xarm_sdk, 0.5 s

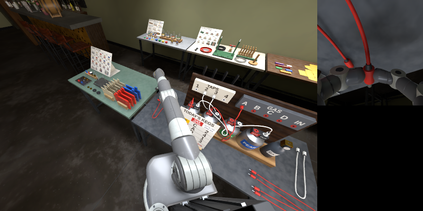R 850 -130 850, 5 -39 -92, 99 14 0, 11, tips 0 -19 157, 30 95 177, 0 14 161, -30 101 174. Base. Camera 15 142 1668, 62 -12 -77, -19 -98 0
arm.set_servo_cartesian([849.9, -130.2, 849.6, -179.9, 23.3, 98.1])
arm.set_gripper_position(59)
arm.move_thumb(0.0, -19.4, 157.4)
arm.move_index(30.3, 95.3, 176.5)
arm.move_middle(0.0, 14.4, 161.0)
arm.move_ring(-30.3, 101.0, 174.1)
base.move(0.0, 0.0, 0.0)

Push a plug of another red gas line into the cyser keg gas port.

arm.set_servo_cartesian([852.9, -67.0, 872.1, -180.2, 22.9, 100.6])
arm.set_gripper_position(0)
arm.move_thumb(0.0, -12.6, 154.3)
arm.move_index(30.3, 95.4, 175.9)
arm.move_middle(0.0, 3.2, 155.5)
arm.move_ring(-30.3, 100.7, 174.3)
